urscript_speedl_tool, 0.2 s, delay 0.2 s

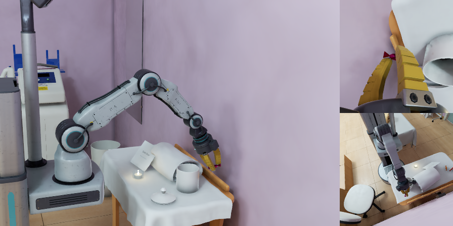R 211 693 1715, 42 89 19, -85 46 -25, 21. Camera 1584, 1 26 97, 100 -3 0

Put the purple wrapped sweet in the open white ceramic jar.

speedl(in_tool([-0.144, 0.149, -0.078, -0.47, -0.16, -0.86]), a=5)
rq_move(212)
